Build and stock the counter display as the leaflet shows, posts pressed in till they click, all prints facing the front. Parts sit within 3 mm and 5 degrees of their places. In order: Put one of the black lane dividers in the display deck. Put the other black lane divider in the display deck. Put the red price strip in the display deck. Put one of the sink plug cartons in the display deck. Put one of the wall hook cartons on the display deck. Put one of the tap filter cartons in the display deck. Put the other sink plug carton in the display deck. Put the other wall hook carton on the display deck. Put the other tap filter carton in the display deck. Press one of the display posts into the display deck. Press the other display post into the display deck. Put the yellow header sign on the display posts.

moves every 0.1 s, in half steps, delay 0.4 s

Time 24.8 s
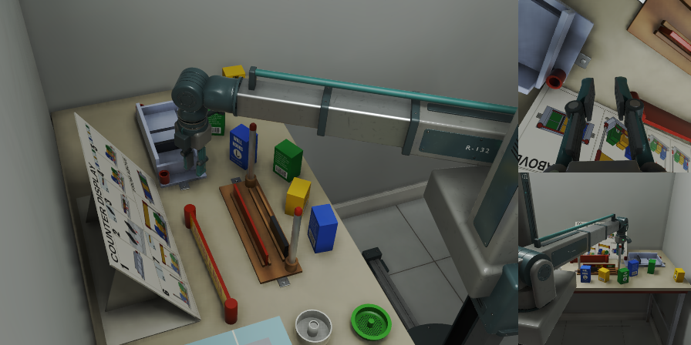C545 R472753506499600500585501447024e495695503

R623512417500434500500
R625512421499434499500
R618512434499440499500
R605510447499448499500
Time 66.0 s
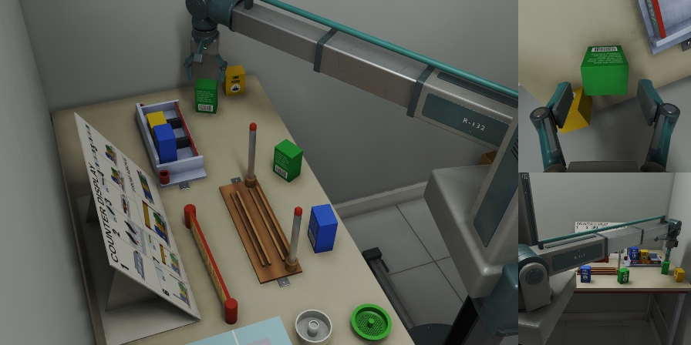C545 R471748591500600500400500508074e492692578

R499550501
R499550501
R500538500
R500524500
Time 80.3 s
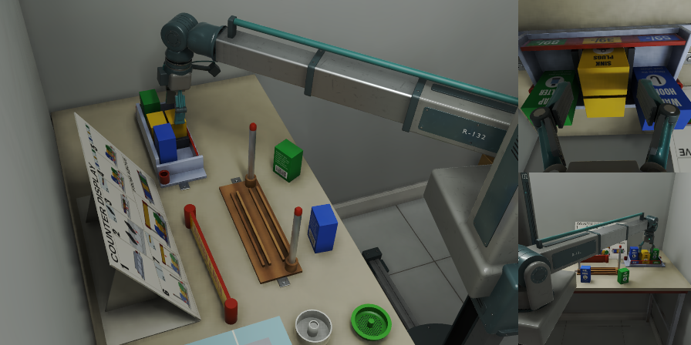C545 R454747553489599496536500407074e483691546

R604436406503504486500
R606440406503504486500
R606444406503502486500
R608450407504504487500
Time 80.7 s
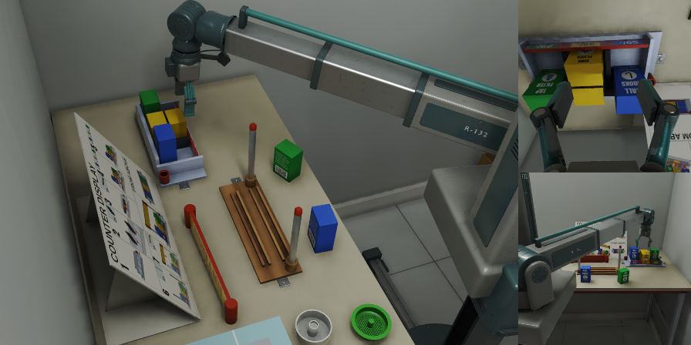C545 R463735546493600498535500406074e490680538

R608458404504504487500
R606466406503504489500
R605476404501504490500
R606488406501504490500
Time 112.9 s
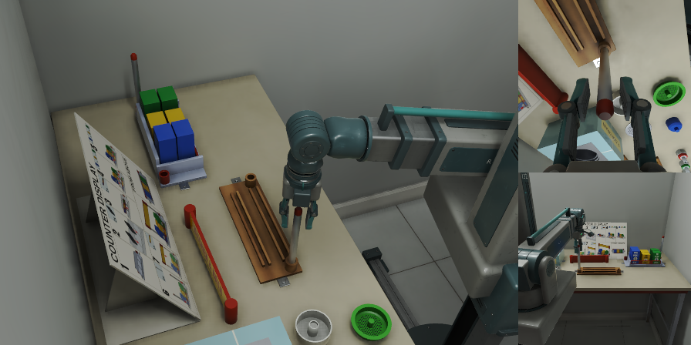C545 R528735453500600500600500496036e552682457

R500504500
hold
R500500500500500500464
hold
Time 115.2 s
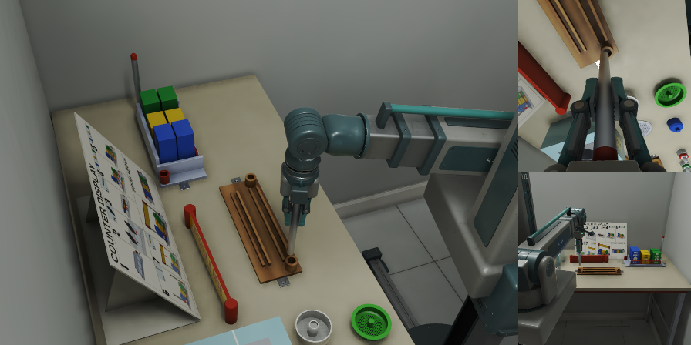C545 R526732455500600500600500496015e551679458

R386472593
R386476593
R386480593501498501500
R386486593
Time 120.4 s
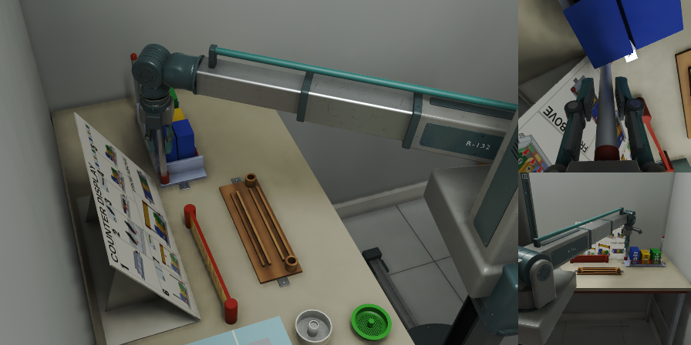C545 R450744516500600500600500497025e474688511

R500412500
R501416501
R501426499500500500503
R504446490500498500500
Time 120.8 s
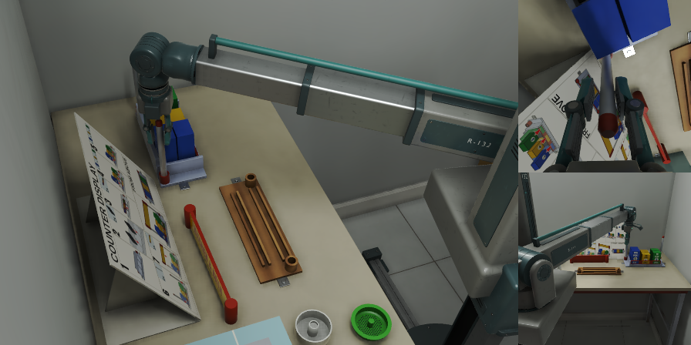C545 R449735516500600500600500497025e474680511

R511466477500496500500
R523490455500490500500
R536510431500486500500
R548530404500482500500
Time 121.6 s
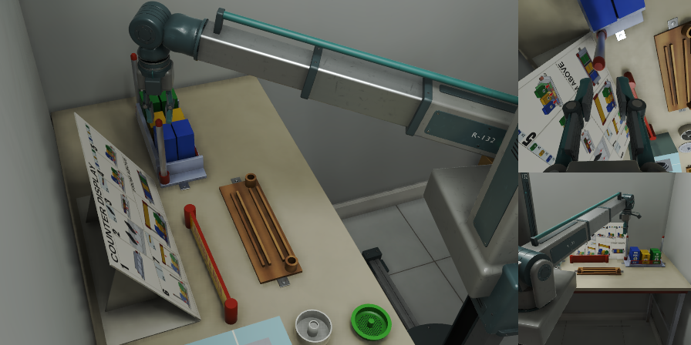C545 R453717510500600500600500502028e477664505

R564586372500476500500
R564588374500474500500
R563586376500476500500
R556580388500478500500
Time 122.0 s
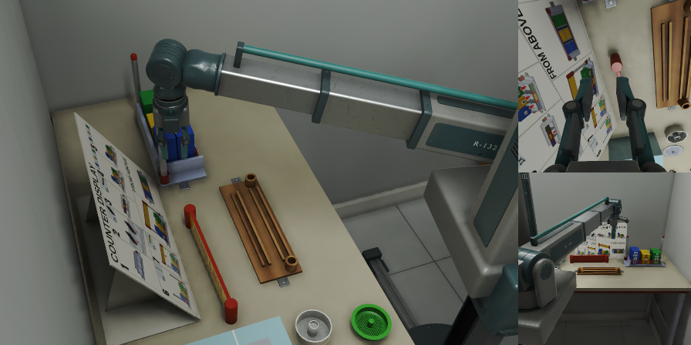C545 R463727489500600500599500515028e488673487

R548574404500482500500
R536564431500486500500
R524550453499490499500
R513532476
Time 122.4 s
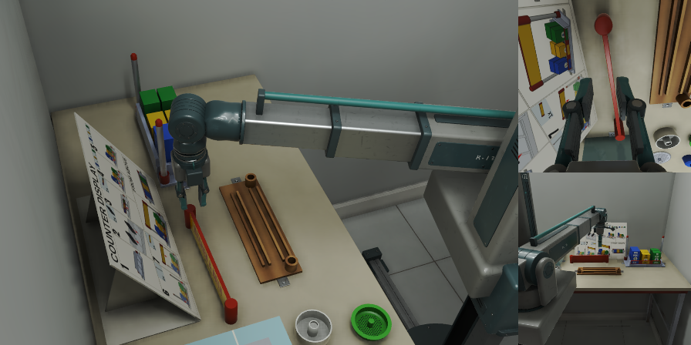C545 R474742468500600500595500530028e499686468

hold
hold
hold
R500522500
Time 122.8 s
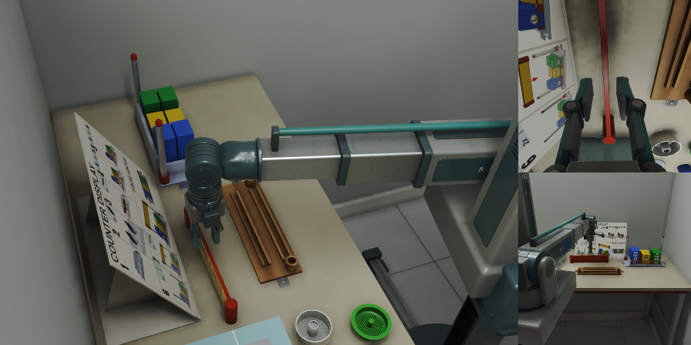C545 R482753454500600501592500539028e506696456

R500542500
R500560500500502500500
R500558500
R500544500
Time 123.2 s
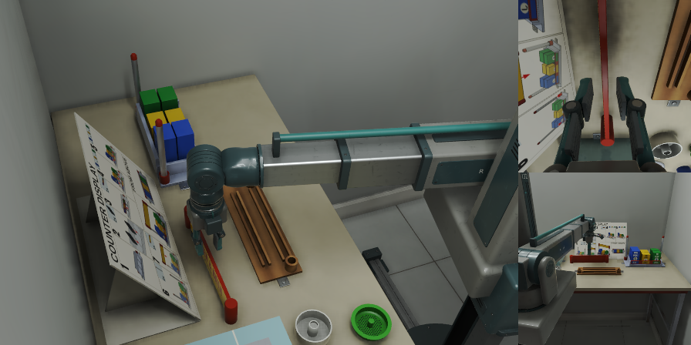C545 R482755452500600500592500540028e507698455

R500528500
hold
hold
hold
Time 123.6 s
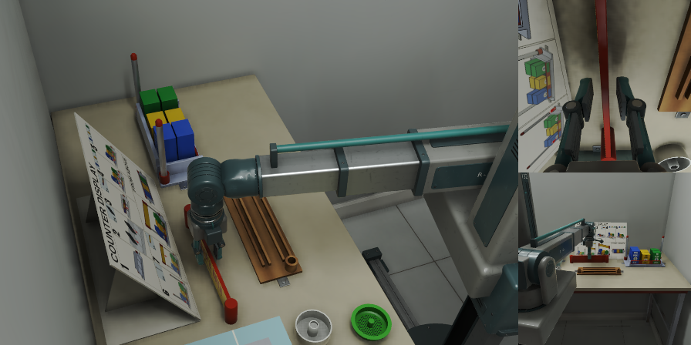C545 R482765452501600500592500539028e507705455

R500500500500500500472
hold
hold
hold
hold
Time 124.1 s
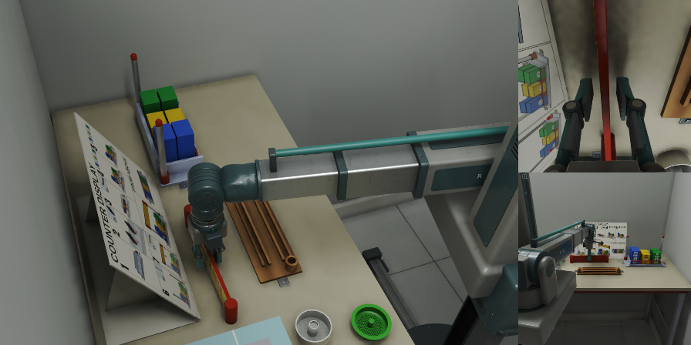C545 R482767452500600500592500539028e507708455

hold
hold
hold
hold
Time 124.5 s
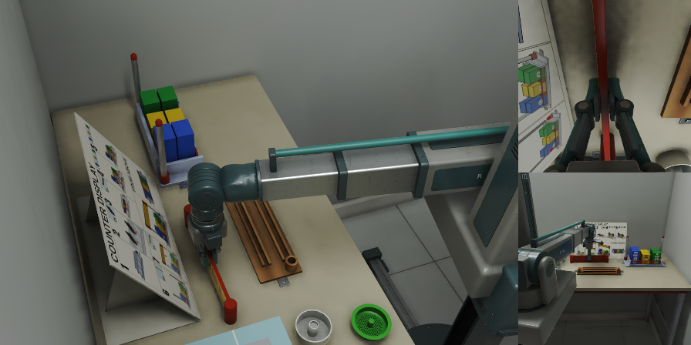C545 R482767452500600500592500539007e507708455

hold
R500486500
R499472501
R499452510500508500500
R499440521500516500500
R498426544500536500500
R497416565500552500500
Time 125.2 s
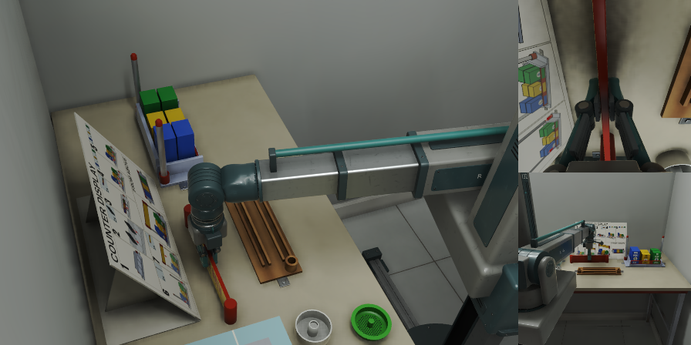C545 R482767452500600500592500539007e507708455

R493408589501572501500
R488404605501586501500
R484404612500594500500
R480402613500596500500
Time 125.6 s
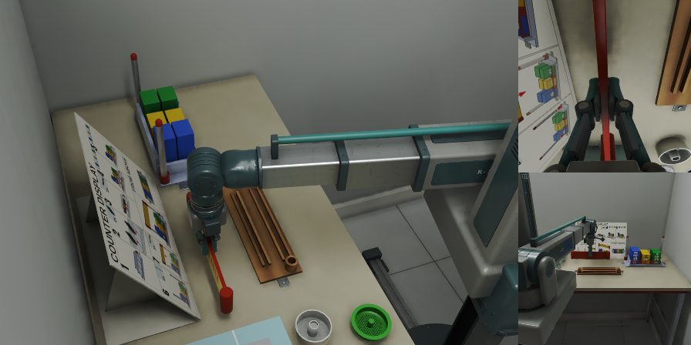C545 R482757456500600500595500531007e507700458

R476402612500598500500
R473402612501598499500
R470408609501598499500
R466414607501598499500
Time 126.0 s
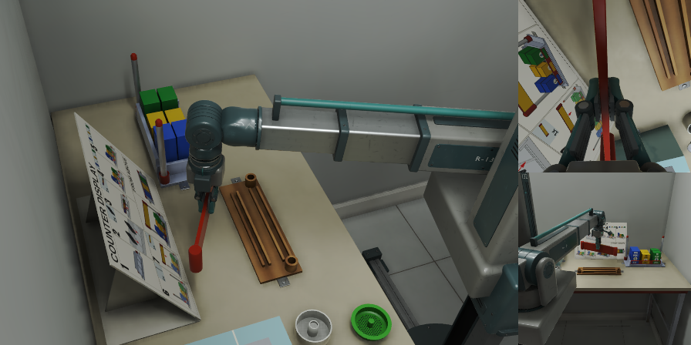C545 R480741472500600500599500484007e505685472

R460424604500598500500
R456434603500598500500
R452446602500598500500
R449460599500598500500
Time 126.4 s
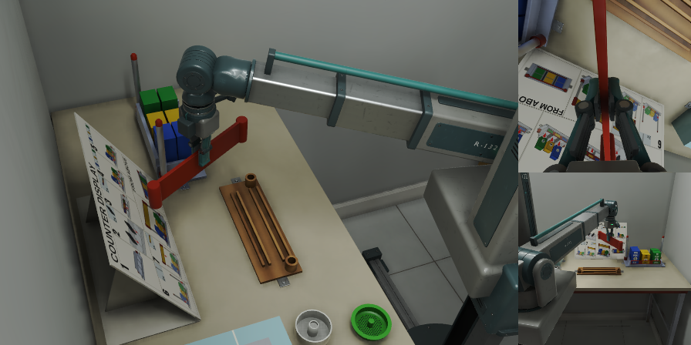C545 R475724491500600500573500432007e500671489

R443474596501598499500
R440486596501598499500
R435496593503596500500
R433502592501596501500
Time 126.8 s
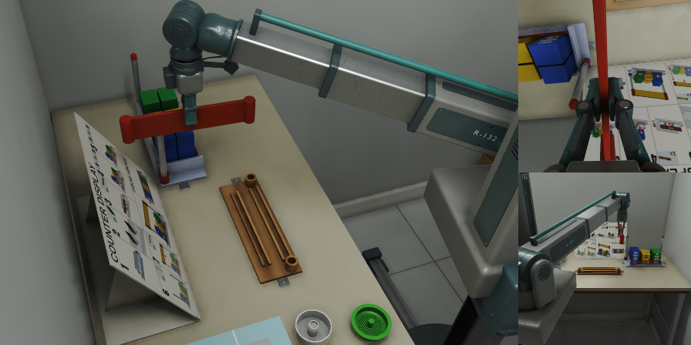C545 R468712509500600500523500403007e492660505

R428508589501596501500
R426510587500596500500
R429514576500588500500
R438516565500576500500
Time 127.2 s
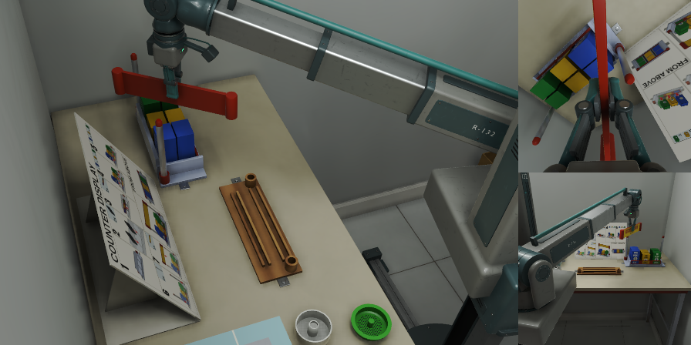C545 R458709526501600500465500406007e481657520

R453514546501556501500
R469510531501536501500
R484506515501518501500
R494502506500508500500
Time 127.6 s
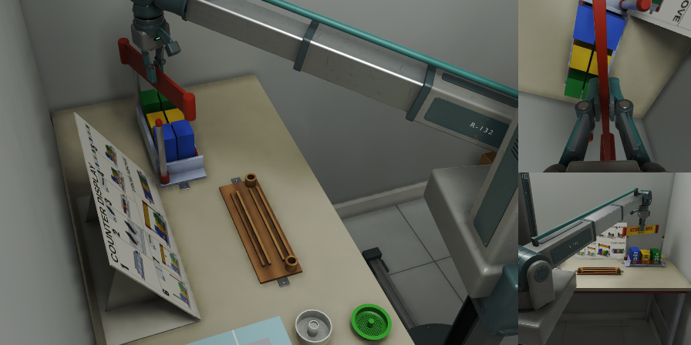C545 R445710541501600500420500440007e468658533

hold
R500500500
hold
R500502500
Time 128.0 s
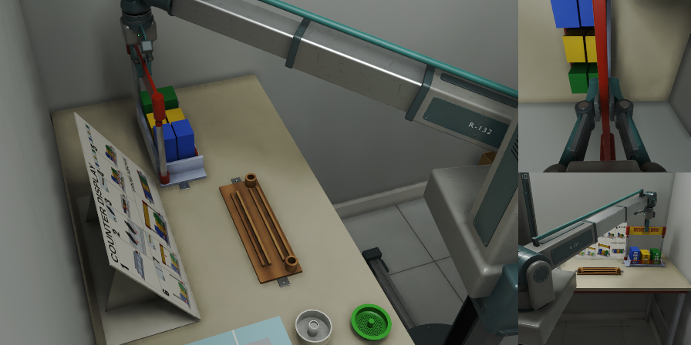C545 R438712547500600500407500463007e461659539

R499508501
R500518503
R500524503
R501528501
R500528500
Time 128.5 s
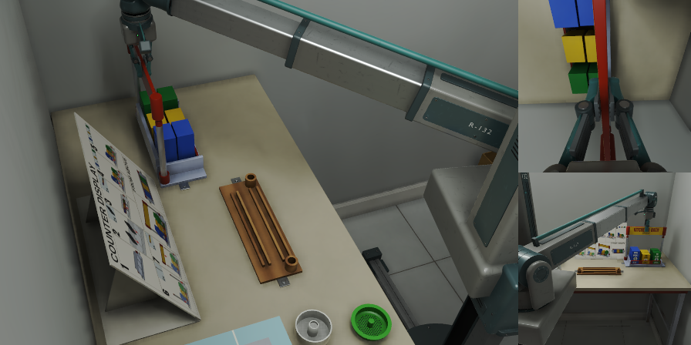C545 R438712548500600500407500464007e461660540

R500526500
R499522501
R499514501
hold
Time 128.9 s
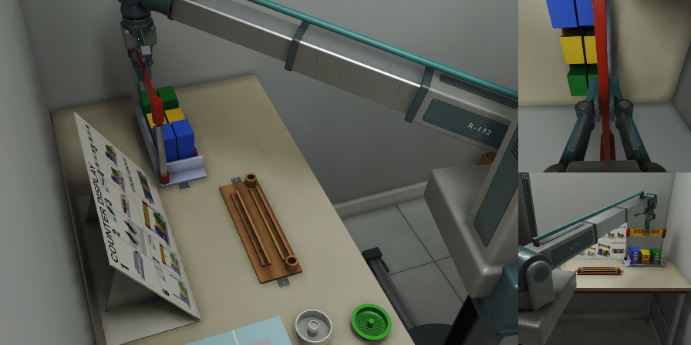C545 R438716548500600500407500464007e461663540

R499504501
hold
hold
R499504501500500503523
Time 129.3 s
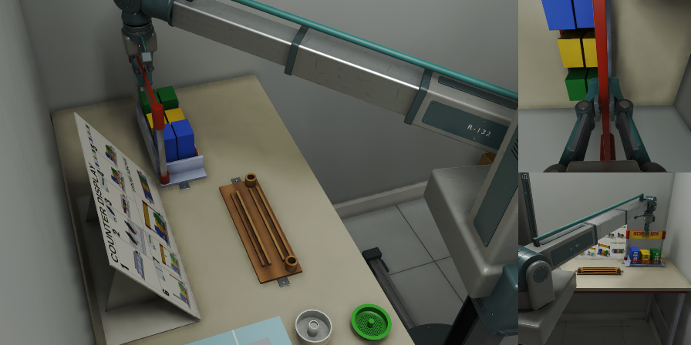C545 R438720548501600500407500464007e461666540

hold
hold
R500502500500500500500
hold
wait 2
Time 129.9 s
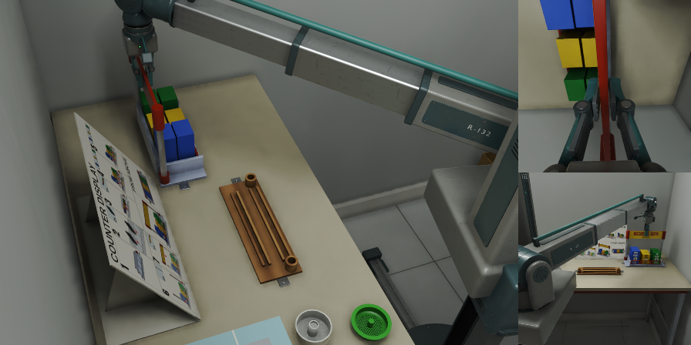C545 R438720548499600500407499464014e462667540

hold
R500478500
R500456500
R500434500
R501426501500498500540
R506434503500492500540
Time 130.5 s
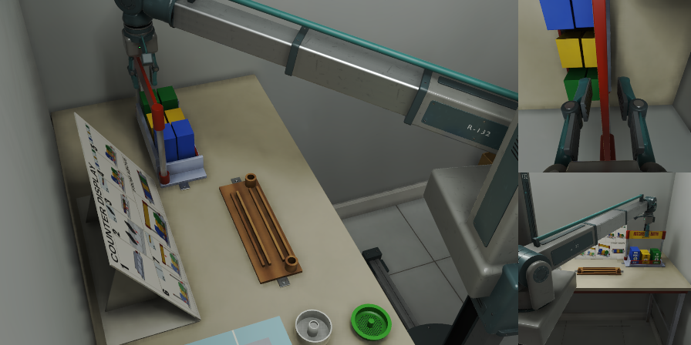C545 R438720548499600500407499464030e462667540

R514444506500484500540
R530458510500468500540
R544470516500452500540
R558480521500434500539
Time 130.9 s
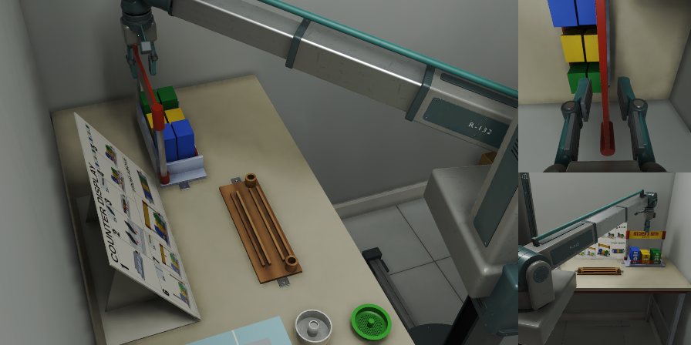C545 R438711548499600500407499464030e462659540

R569488524500422500500
R578496527501414499500
R582502529501410499500
R580508530501410499500
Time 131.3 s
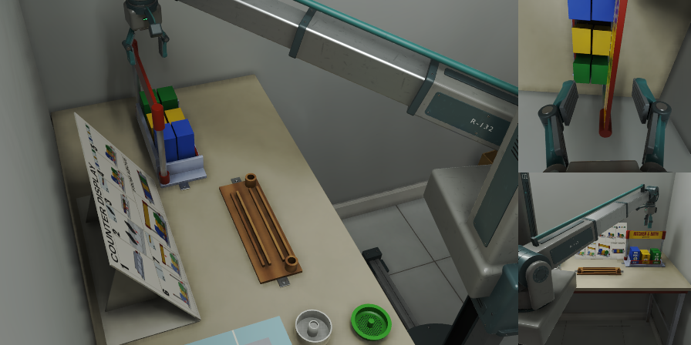C545 R442703550499600500414499449071e466651541

R579512529500410500500
R579514529500410500500
R578514527500412500500
R572514524500418500500
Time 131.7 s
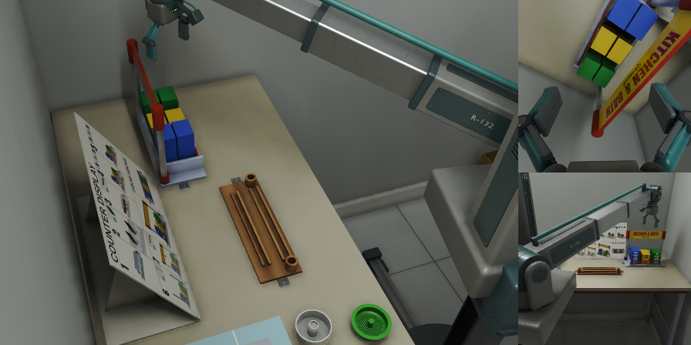C545 R455702554500600500448500415096e478650545

R561514521500430500500
R544512516500448500500
R528510511501466499500
R516506507
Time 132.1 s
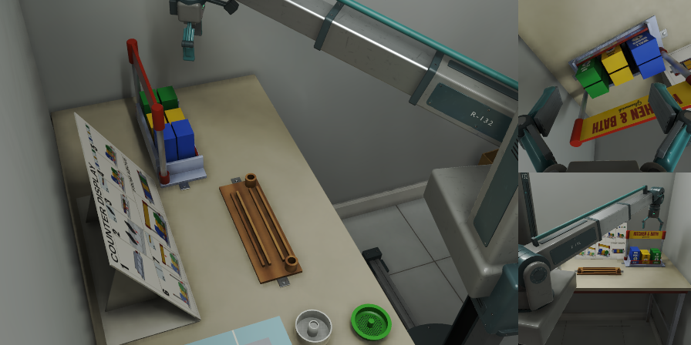C545 R468704559499600500499500400096e491652549

hold
hold
hold
hold
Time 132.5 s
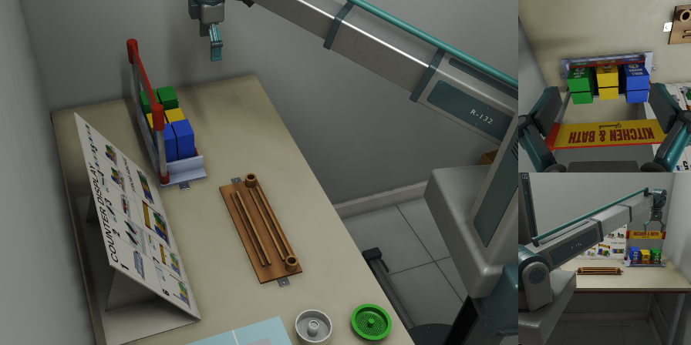C545 R477706562499600500533500406096e499654552

hold
hold
hold
hold
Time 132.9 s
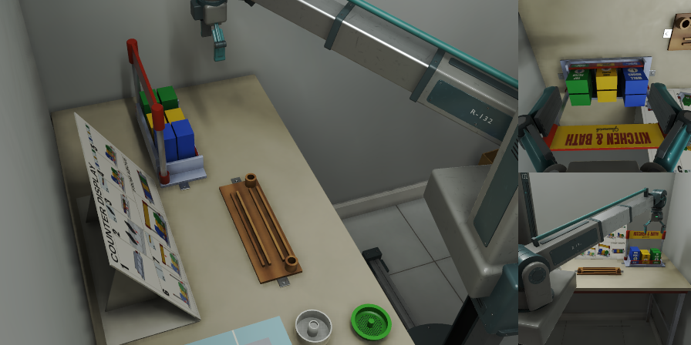C545 R478706563500600500536500407096e500655552

hold
hold
hold
hold
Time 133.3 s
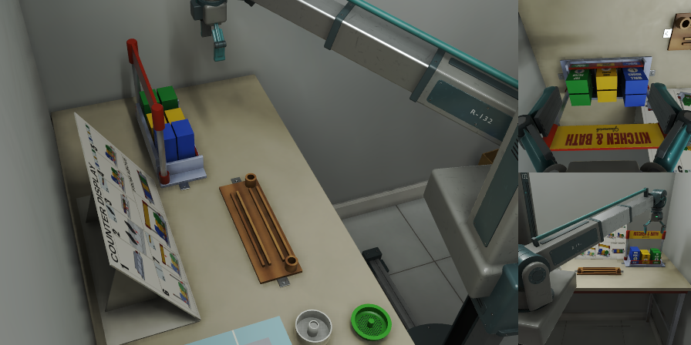C545 R478706563500600500535500406096e500655552

hold
hold
hold
hold
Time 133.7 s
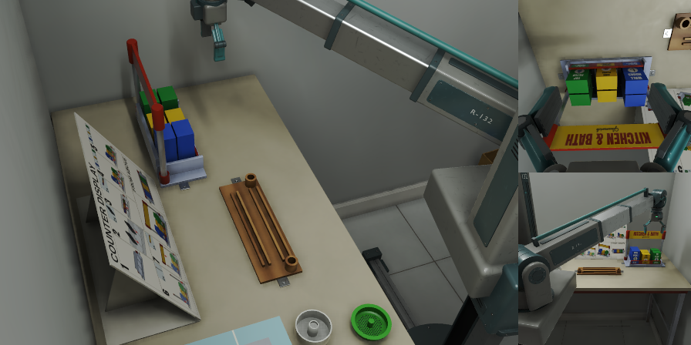C545 R478706563500600500535500406096e500655552

done
